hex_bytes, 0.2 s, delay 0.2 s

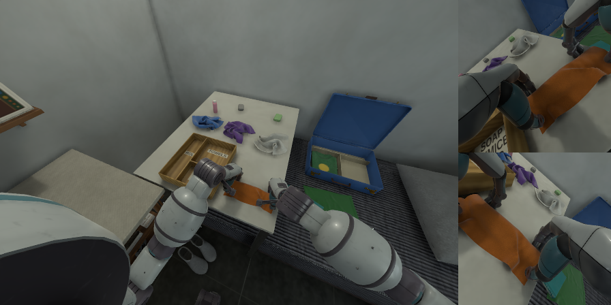R 197 667 306, 1 100 0, 18 0 98, 56, tips 22 20 153, 30 96 154, 6 96 155. L 16 666 379, 0 100 -1, -57 0 -82, 56, tips 21 -20 153, 30 -96 154, 6 -96 154. Base. Head 22 49. Camera 689, 0 75 66, 100 0 0

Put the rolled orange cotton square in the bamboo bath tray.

800800800800800800A4C80182A8008007D78008007D7800800800800800800800A0A8027E38007FF82A800800828800800800800800800
